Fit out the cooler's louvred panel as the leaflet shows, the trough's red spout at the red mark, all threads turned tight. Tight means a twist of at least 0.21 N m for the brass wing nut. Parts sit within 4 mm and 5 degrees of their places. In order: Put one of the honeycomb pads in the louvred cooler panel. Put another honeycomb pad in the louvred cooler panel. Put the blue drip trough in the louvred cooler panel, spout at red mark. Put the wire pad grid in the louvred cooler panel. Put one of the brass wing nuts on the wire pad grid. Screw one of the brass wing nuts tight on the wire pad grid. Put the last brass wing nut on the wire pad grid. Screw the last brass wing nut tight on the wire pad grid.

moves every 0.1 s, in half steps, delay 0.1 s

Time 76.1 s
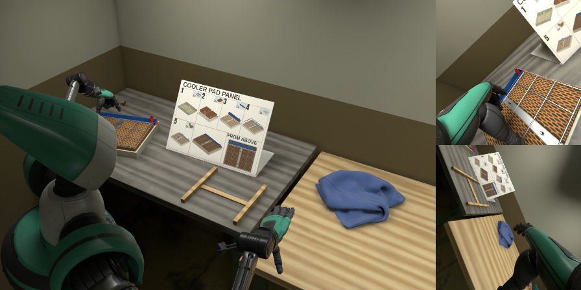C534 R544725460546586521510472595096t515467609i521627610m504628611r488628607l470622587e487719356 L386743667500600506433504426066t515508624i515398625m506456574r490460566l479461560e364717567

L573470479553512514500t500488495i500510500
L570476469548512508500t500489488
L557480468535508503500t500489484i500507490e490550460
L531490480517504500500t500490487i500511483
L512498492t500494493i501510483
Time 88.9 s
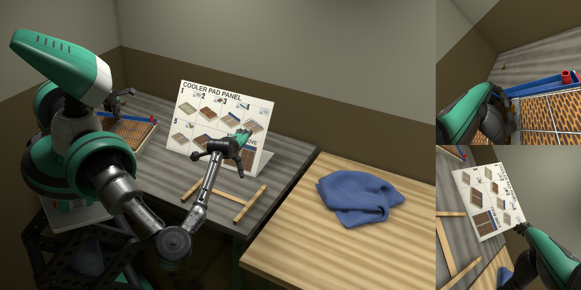C534 R523725557545586524504472596096t515467609i521627610m504628611r488628607l470622587e473719450 L388760683500600500515500401003t519467607i520444609m506455562r490457556l478458550e330750614

L498506499
L498510499
L500510500
hold
hold
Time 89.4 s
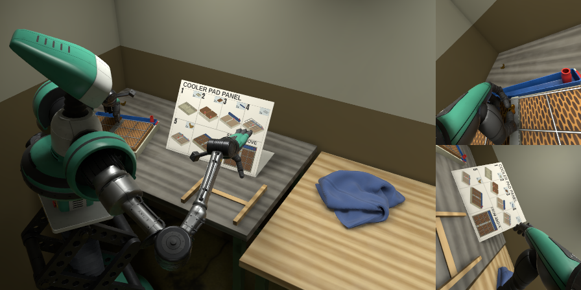C534 R523725557545586524504472596096t515467609i521627610m504628611r488628607l470622587e473719450 L388762683500600500515500401003t519467607i520444609m506455562r490457556l478458550e330750613

hold
L500504500
L500506500
L500506500
L500506500
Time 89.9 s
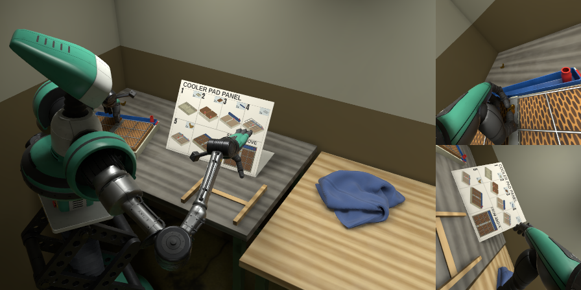C534 R523725557545586524504472596096t515467609i521627610m504628611r488628607l470622587e473719450 L388763683500600500515500401003t519467607i520444609m506455562r490457556l478458550e330750613

hold
hold
L503506497t500496498i500505497
L507508494500508500500t500500501i500501500
L507510494497550501500t500501500i500499500
L506510496497596501500t500503500i500499500
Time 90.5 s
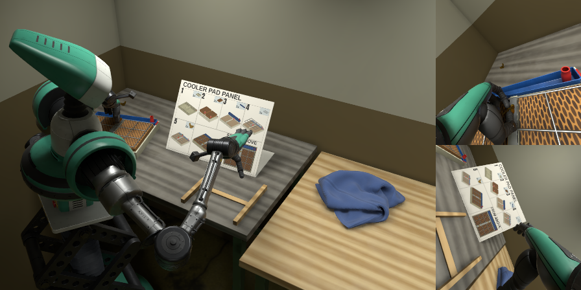C534 R523725557545586524504472596096t515467609i521627610m504628611r488628607l470622587e473719450 L388763683500600501509501400003t519467607i520443608m506455562r490457556l478458550e327749611

L503506499499618502500t500504501i500498500
L500500500501622498500t500504500i500498500
L501498498499624497500i500497500
L503498499501624498500t500500499
L503498499501624498500t500499500
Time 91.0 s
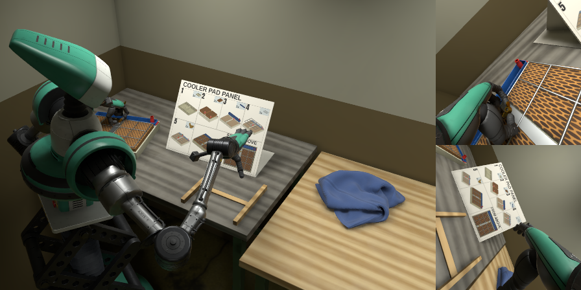C534 R523725557545586524504472596096t515467609i521627610m504628611r488628607l470622587e473719450 L389765683499600499423498436010t519471607i519438609m506455562r490457556l478458550e315739611

L502498501499622497500i501500499
L502496501499622497500
L501496498498622499500
L499496497500622500500i500503499
L498496499500622500500i500503498
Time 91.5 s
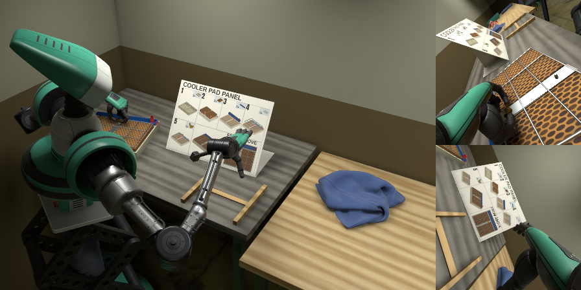C534 R523725557545586524504472596096t515467609i521627610m504628611r488628607l470622587e473719450 L390765683499600500414500552011t519471607i520435609m506455562r490457556l478458550e321724638

L498496499500620500500i500504498
L497496501499616502500
L497496501499594502500i501505498e544418558
L497496501500568500500
L498496499500554500500i500505498
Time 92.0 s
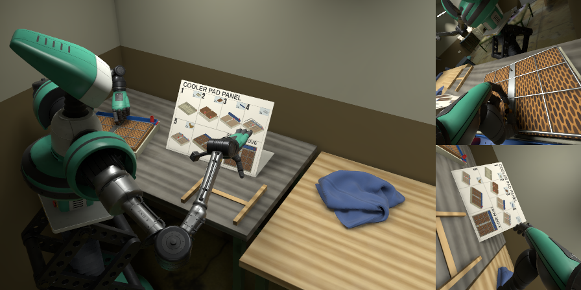C534 R523725558545586524504472596096t515467609i521627610m504628611r488628607l470622587e473718450 L390765682500600500490500600011t519471607i520436609m506455562r490457556l478458550e331708653

L496496500500552500500t500499499e524458520
L497496501i500505497e512496507
L503498499500480500500e491534490
L504500500500442500500t499499500
L502498501500424500500
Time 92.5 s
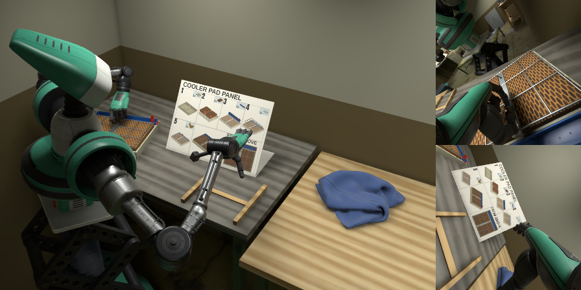C534 R523725557545586524504472596096t515467609i521627610m504628611r488628607l470622587e473719450 L390764682500600500517500599009t519471607i520439608m506455562r490457556l478458550e334703656

L504490501502404501500t500500501
L504486501502388501500t500501500i499502500e450570436
L502482501500380500500i499501500e445560425
L500482500500378500500i499498501m500500501r500500501l500500501
L498490499501378498500t499499500i499496501m500501505r500502503l500502504
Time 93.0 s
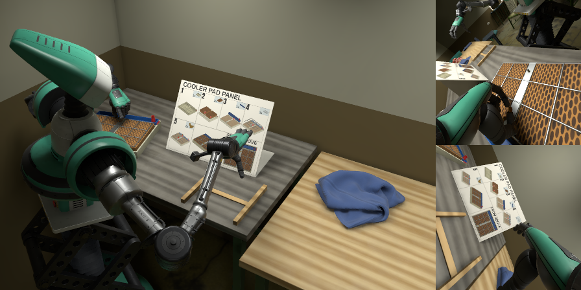C534 R523725557545586524504472596096t515467609i521627610m504628611r488628607l470622587e473718450 L390761683500600500432500574008t519471607i520441607m506455562r490457556l478458550e323721642

L498496499501378498500i499496501m500501508r500503504l501503504
L500500500500380500500m500501508r500500505l500501503
L500500500500380500500i499499500m500500506r500501503l500500502
L500500500502378501500m500500504r500500502l500500502
L501500498502378501500r500500502
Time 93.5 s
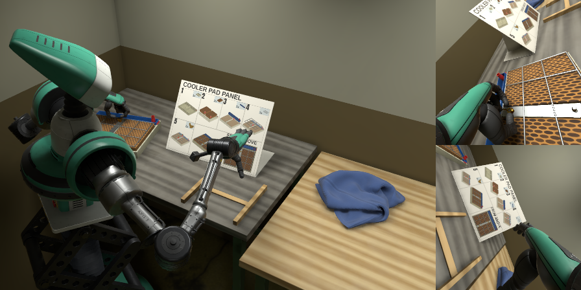C534 R523725557545586524504472596096t515467609i521627610m504628611r488628607l470622587e473719450 L389759683500600499404499470008t518470607i518437608m506456572r490459562l478460555e314734618

L501500496503380499500r500500502l501500502
L501502496502380501500m500500501r500500502
L503506499502378501500r500500502l501500502
L502512501502388501500r500500502l500500502
L503520499501432503500
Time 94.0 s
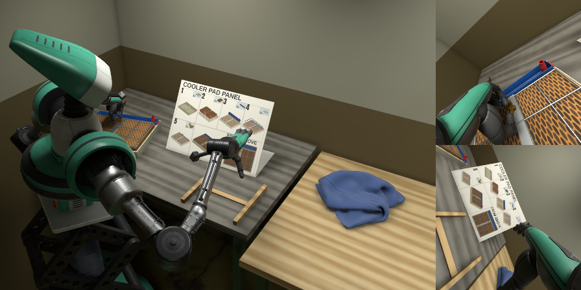C534 R523725557545586524504472596096t515467609i521627610m504628611r488628607l470622587e473719450 L388760683501600500485500401008t518470607i518437608m506457574r490459564l479460558e319742613

L503524499500488504500
L503518499499554504500
L501508498497600501500
L501504498498620499500
L503502497500624500500t499499499
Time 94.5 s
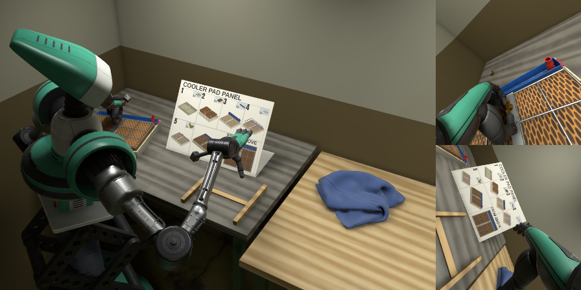C534 R523725557545586524504472596096t515467609i521627610m504628611r488628607l470622587e473719450 L388764683499600500478499402009t518470607i517435608m506456574r490459566l478460559e318741612

L505502498500624500500t500499499i501503499
L505500498499624497500l501501500
L505498498499624497500
L503498497499624497500i500503499
L501498496499624497500i500503499
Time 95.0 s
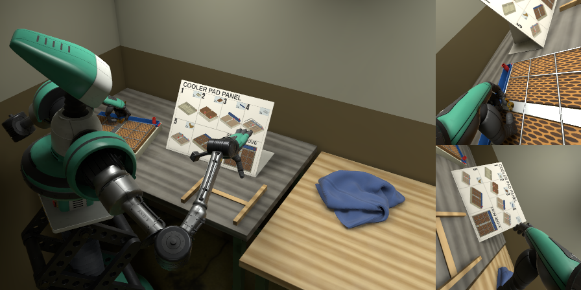C534 R523725558545586524504472596096t515467609i521627610m504628611r488628607l470622587e473719450 L389765683499600500403499477008t518469606i518436608m506457574r490459566l479461559e311729620

L501498498500624500500
L501496498500622500500
L498496499500622500500
L498496499500622500500e561418588
L498496499499620502500
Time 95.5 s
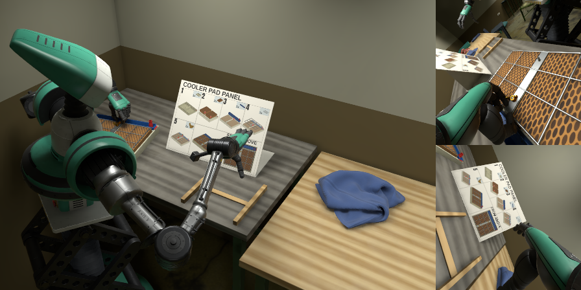C534 R523725558545586524504472596096t515467609i521627610m504628611r488628607l470622587e473719450 L390765682500600500438500579007t518469606i518437608m506457574r490459566l479461559e323716644

L496496499499620502500
L494496500500610500500
L494498500498566499500
L496500499498512499500
L498502499501450498500e460572480
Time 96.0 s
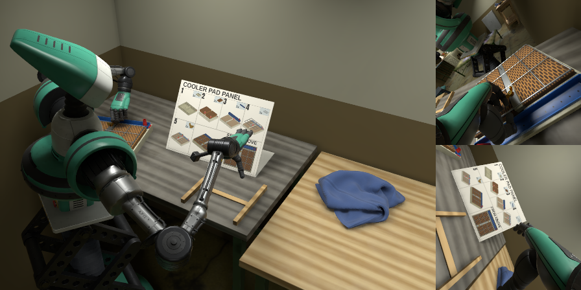C534 R523725557545586524504472596096t515467609i521627610m504628611r488628607l470622587e473718450 L390764682500600500528500596007t518469606i518438607m506457574r490459566l479461559e339689659

L502500501503402499500
L499494502501382498500i500499500
L502484501501378498500e440604428
L501480498500378500500e441580419
L500482500500378500500e446568413
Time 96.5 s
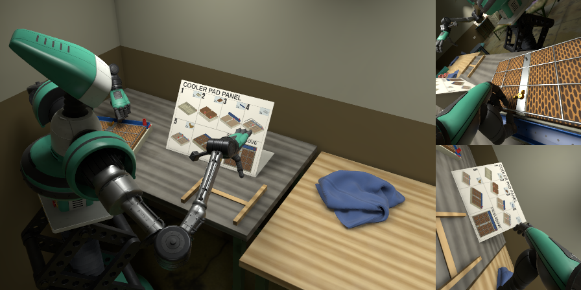C534 R523725558545586524504472596096t515467609i521627610m504628611r488628607l470622587e473719450 L390762683500600500451500587007t518469606i518437607m506456574r490459566l479461559e325714647

L499490502500378500500e450560406
L499496502500378500500
L498500499500378500500
L501500498503380499500
L501500498503380499500
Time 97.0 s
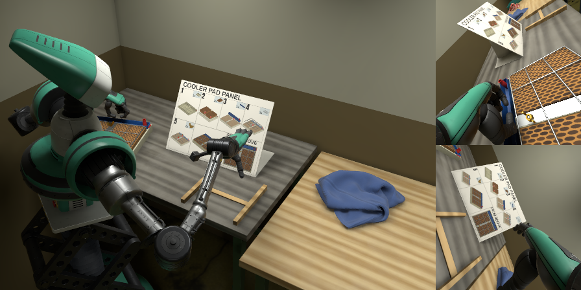C534 R523725557545586524504472596096t515467609i521627610m504628611r488628607l470622587e473719450 L389760683499600499400499492007t518469606i518437607m506456574r490459566l479461559e313729623

L501500498502380501500
L501500498500378500500
L501500498502378501500
L501506498502378501500
L503512499502390501500
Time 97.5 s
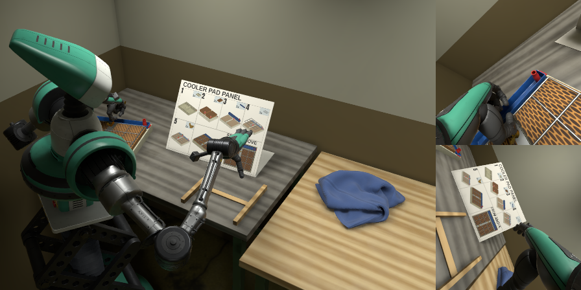C534 R523725557545586524504472596096t515467609i521627610m504628611r488628607l470622587e473719450 L388760683500600499464499407007t518469606i518437607m506456574r490459566l479461559e313736613

L502520501501432503500
L502524501
L501518498
hold
hold
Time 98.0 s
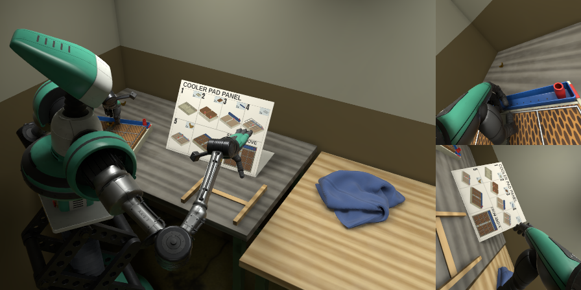C534 R523725558545586524504472596096t515467609i521627610m504628611r488628607l470622587e473719450 L389764683500600500515500401007t518469606i518437607m506456574r490459566l479461559e321741618

L500500500500500500500
L497500497500512500500
L481502478500556500500
L468502462498598499500
L475500471500618500500
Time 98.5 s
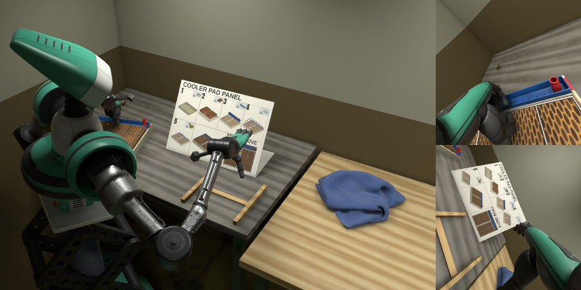C534 R523725558544586524504472596096t515467609i521627610m504628611r488628607l470622587e473719450 L387765681500600500498500400007t518469606i518437607m506456574r490459566l479461559e316739613

L491498490501622498500
L499500504501620498500t498501501
L500500506499618497500
L498498506499620497500t497501501e515494561
L499498504499622497500t496501500
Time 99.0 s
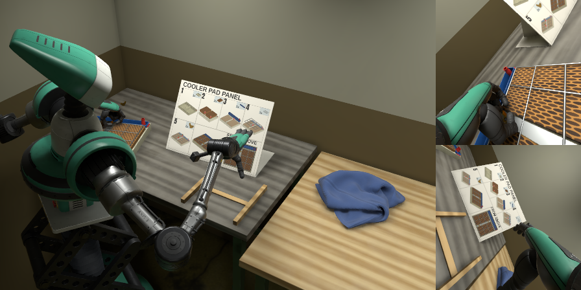C534 R523725557545586524504472596096t515467609i521627610m504628611r488628607l470622587e473719450 L384765677498600500411498455007t520469606i518437607m506456574r490459566l479461559e304724610

L500498504499624497500
L503498503498624499500t497501500
L503496503498624499500t497500500
L502496501498624499500e550436603
L500496500498622499500
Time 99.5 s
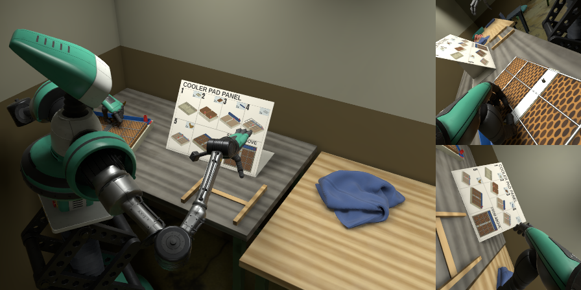C534 R523725558545586524504472596096t515467609i521627610m504628611r488628607l470622587e473719450 L385765677500600501420499560009t517470607i518437607m506456574r490459566l479461559e314719633

L501496498499622502500e560426583
L500496500499624502500t498499499
L502496501499616504500t498498499
L503496499499574502500
L503496499499522502500
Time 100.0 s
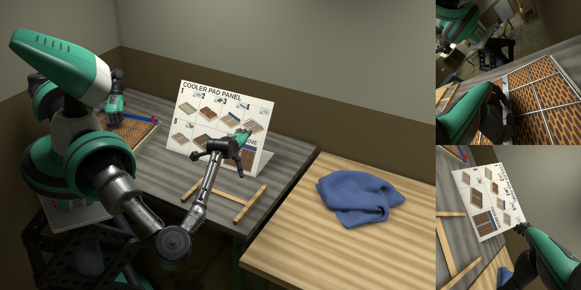C534 R523725558545586524504472596096t515467609i521627610m504628611r488628607l470622587e473718450 L384765677501600501517499598008t518470606i518437607m506456574r490459566l479461559e328702653

L501496498500458500500t497499500e483516487
L502494501500406500500
L499490502500384500500t499500500
L502484501500380500500t502500500e440566428
L500480500500378500500t502501500e444568416
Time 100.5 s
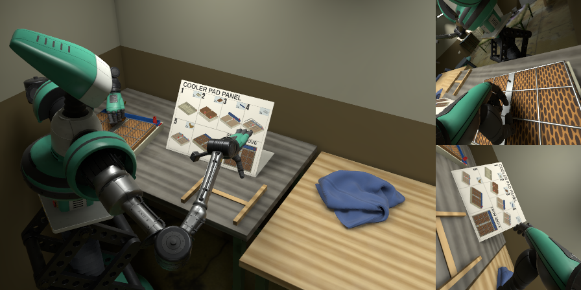C534 R523725557545586524504472596096t515467609i521627610m504628611r488628607l470622587e473718450 L385763677500600500473500596007t515469606i518437607m506456574r490459566l479461559e322709647

L500482500500378500500
L500490500501380498500
L498496499501380498500
L497500501500378500500
L498500499500378500500
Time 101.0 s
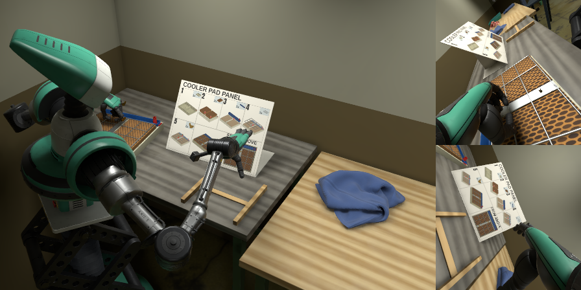C534 R523725557545586524504472596096t515467609i521627610m504628611r488628607l470622587e473719450 L384760677500600500401500517008t517469606i518437607m506456574r490459566l479461559e310725622

L501500498502380501500
L501500498502380501500
L501500498502378501500
L500500500502378501500
L500504500502378501500
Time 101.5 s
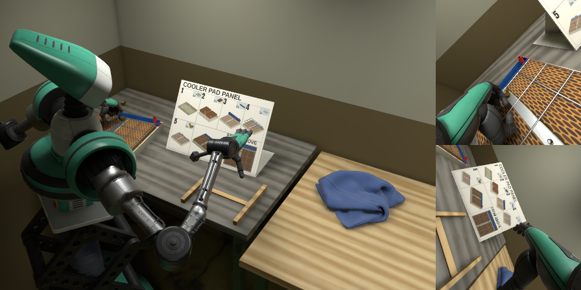C534 R523725557545586524504472596096t515467609i521627610m504628611r488628607l470622587e473719450 L384760677500600499442499419008t517469606i518437607m506456574r490459566l479461559e307731605

L500512500502386501500
L500520500501428503500
L500524500500482504500
L500518500499546504500
L501510498499596502500e449452455
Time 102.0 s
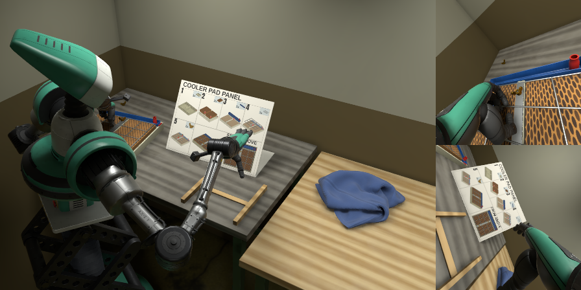C534 R523725558545586524504472596096t515467609i521627610m504628611r488628607l470622587e473719450 L384764677501600500513500401008t517469606i518437607m506456574r490459566l479461559e315739611

L501502498500618500500e441434464
L500500500500622500500
L504500500499622497500
L506500500499620497500i500499501
L506498502501618498500e516496558
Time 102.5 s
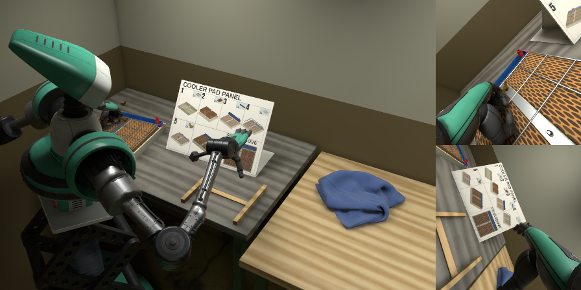C534 R522725557545586524504472596096t515467609i521627610m504628611r488628607l470622587e473719450 L383765677499600499424499435008t517469606i518438607m506456574r490459566l479461559e303724607

L502498501501620498500
L500498500500624500500
L500498500499624502500
L501498498497622501500
L499498497497622501500
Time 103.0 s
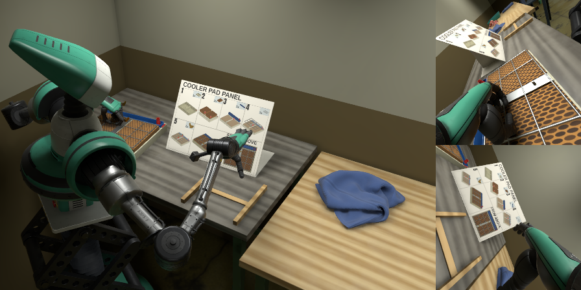C534 R523725557545586524504472596096t515467609i521627610m504628611r488628607l470622587e473718450 L385765678500600501408500539008t517469606i518437608m506456574r490459566l479461559e310720628

L499498497499624502500e558432595
L498498499499624504500
L496500499500622504500
L496498499499616502500
L496498499499576504500
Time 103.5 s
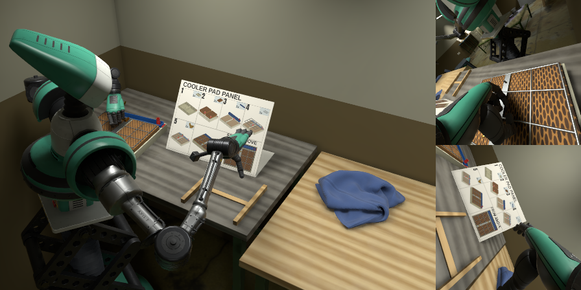C534 R523725557545586524504472596096t515467609i521627610m504628611r488628607l470622587e473718450 L385765677501600501496499600008t517469606i518437608m506456574r490459566l479461559e325704650

L498496499499524502500
L498498499500460500500e482514487
L499496502500410500500
L499492502500384500500e441560443
L502484501501378498500e437568429
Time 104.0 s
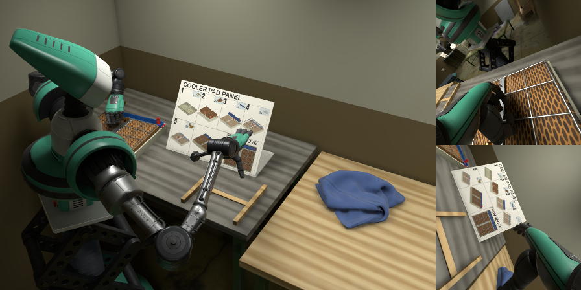C534 R523725557545586524504472596096t515467609i521627610m504628611r488628607l470622587e472718450 L385764677500600500497500600008t517469606i518437608m506456574r490459566l479461559e326703651

L499480502500378500500e442574416
L499480502500380500500e448568407
L500488500500380500500e452554402
L498496499500378500500e456542397
L498500499501378498500
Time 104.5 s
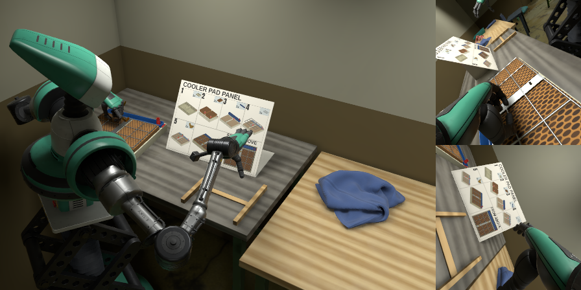C534 R523725557545586524504472596096t515467609i521627610m504628611r488628607l470622587e473719450 L385760677499600500409500541008t517469606i518437608m506456574r490459566l479461559e311720629

L498500499503378499500
L500500500502380501500e490534419
L501500498502380501500e512550436
L501500498502378501500
L500500500502378501500
